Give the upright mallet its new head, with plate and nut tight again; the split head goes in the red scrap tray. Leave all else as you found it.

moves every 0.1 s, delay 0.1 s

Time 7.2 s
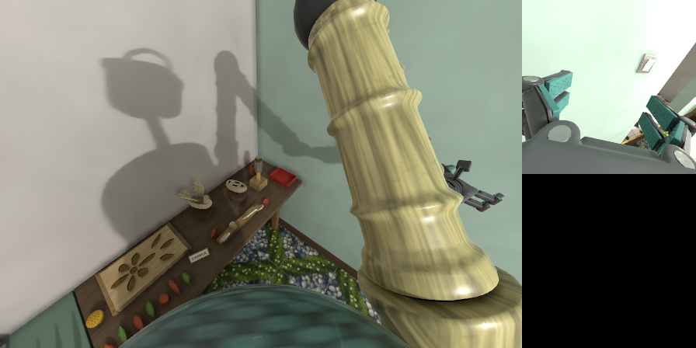C543 R663604341591523533534503406112e528504340

hold
B500500503
B500500511
B500500523
R498499501 B500500534
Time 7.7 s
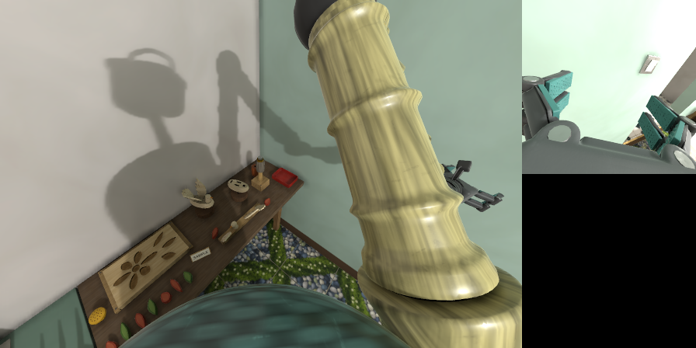C543 R663604341591523534534503406112e529504340

R497499502 B500500544
B500500553
B500500561
R499500500 B500500568
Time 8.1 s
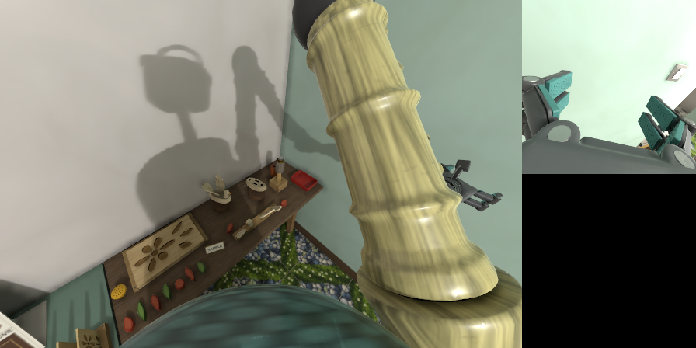C543 R663604342591523534534503406112e531504339

B500500574
R498499501 B500500576
B500500579
B500500578
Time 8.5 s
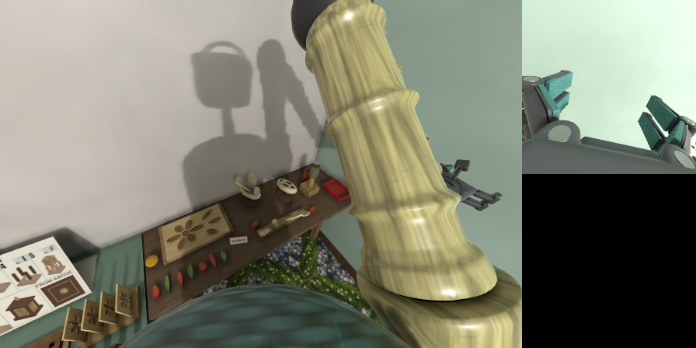C543 R663604342591523533534503406112e531505339

B500500576
B500500573
B500500568
B500500561
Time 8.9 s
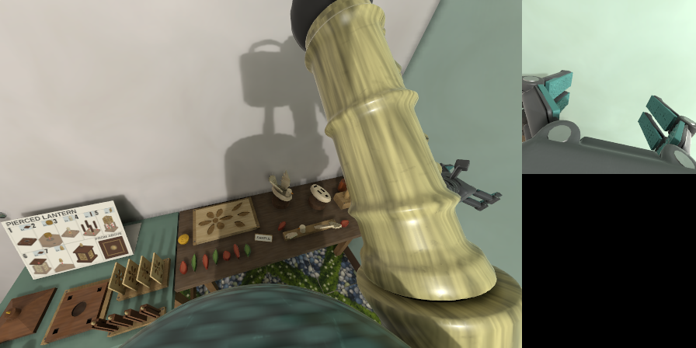C543 R663604342592523533534503406112e530505339

R500499498 B500500553
R501500498 B500500544
B500500533
R501500499 B500500522
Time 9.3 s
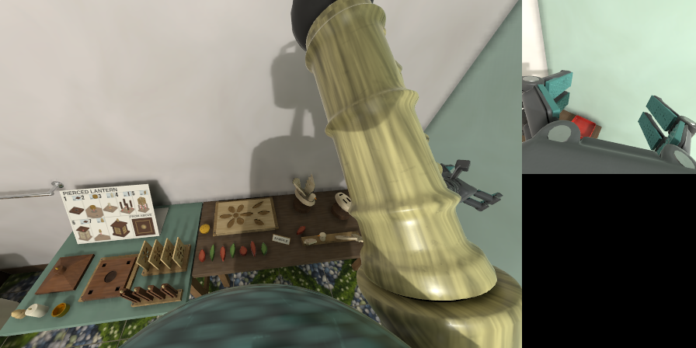C543 R663604342592523533533503406112e529505340

B500500511
R501499498
hold
hold
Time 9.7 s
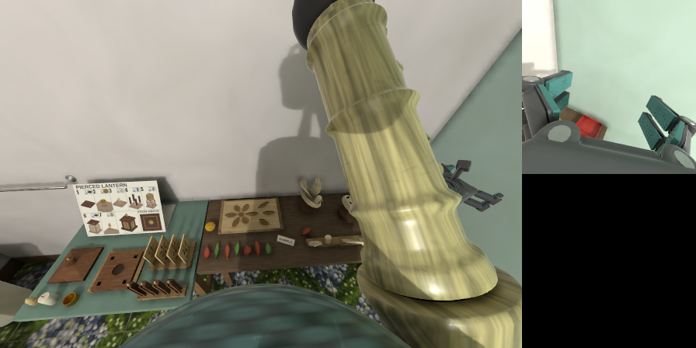C543 R663604341592523533533503406112e528505340

hold
R499500500
hold
hold
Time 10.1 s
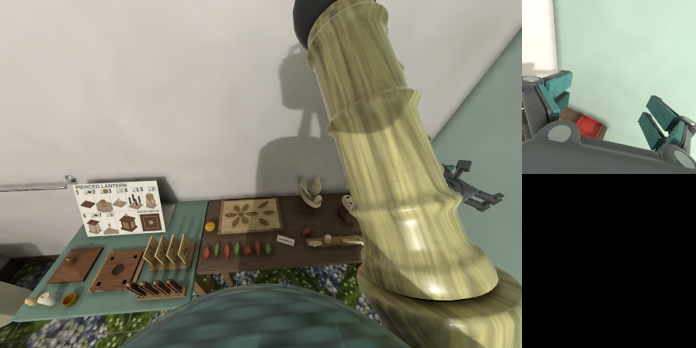C543 R663604341591523533534503406112e528504340

hold
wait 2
R500500500
R501504502501501502500
R504509505503502505500e507498501
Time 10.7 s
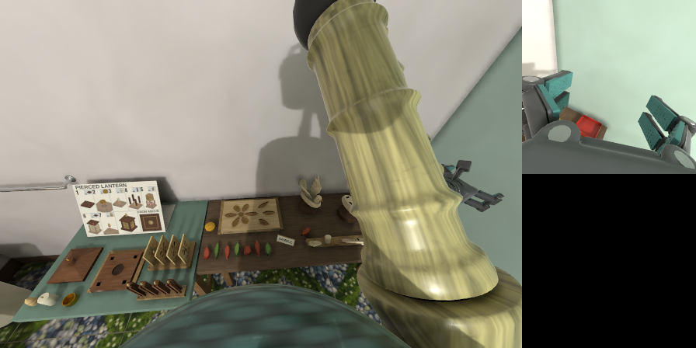C543 R663604341591523533534503406112e528505340

R506514509505503508500e512498501
R508519512507505511500e516497502
R510524515509506514500e521496502
R510529518510507517500e525496502
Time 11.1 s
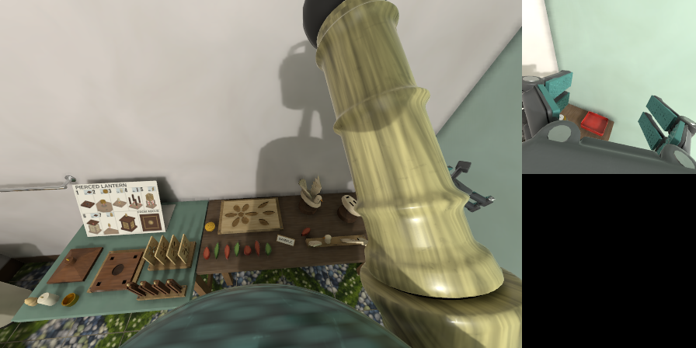C543 R666610345590531531528514405112e533504341

R510533520511509519500e529495501
R509534523512511520500e533494500
R508535525513513522500e537494499
R506536527513515524500e540494498
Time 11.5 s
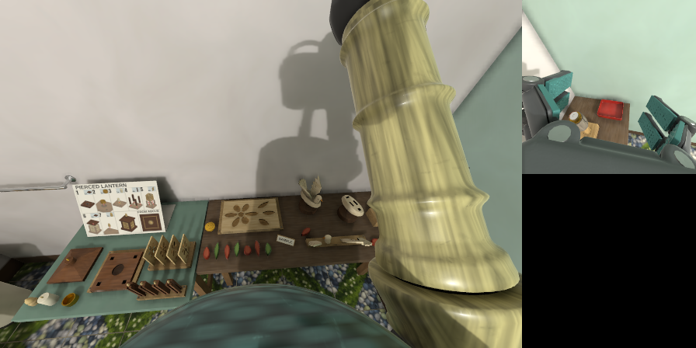C543 R671624354583549526508535407112e545503342

R504535527512517524500e543495497
R502533528512518524500e545496496
R501530529512519524500e547497494
R500527529511520524500
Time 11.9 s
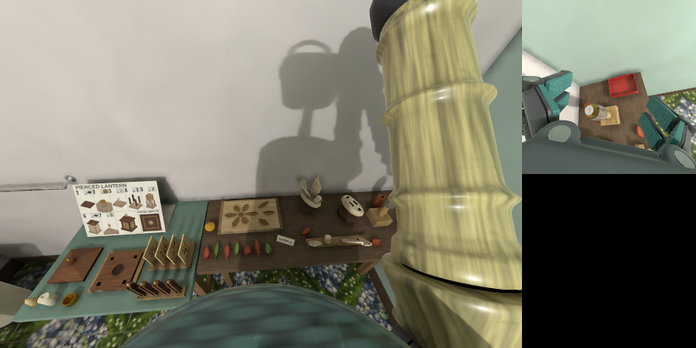C543 R673640366568572518470549418112e562503342

R499522527509521523500e548499491
R498517526508521523500e547500490
R499512524506522521500e547502489
R499509522505521520500e545503489
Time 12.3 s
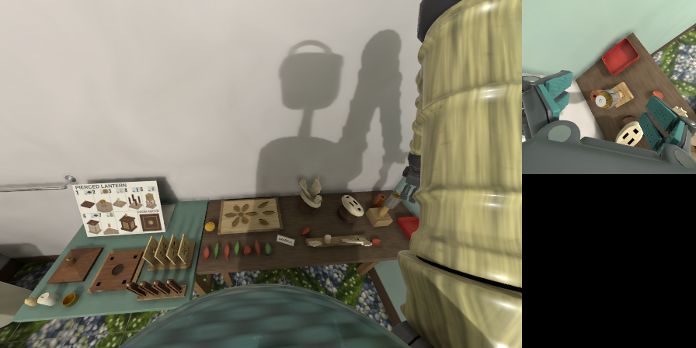C543 R673650378544589511431542441112e581503340

R500505519503520518500e542504489
R500502517502519516500e539505489
R501498514501518514500e535506489
R501496511500516513500e531506489
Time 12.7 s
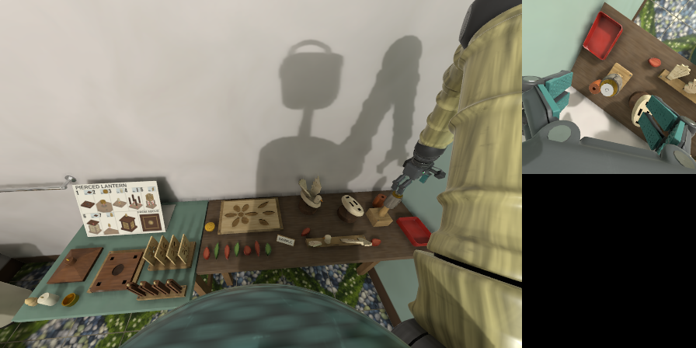C543 R673653387522598505408522469112e598506336

R502495509500514511500e527506490
R502495507500512509500e523505492
R502496505499510507500e518504494
R502496503499507505500e514504495
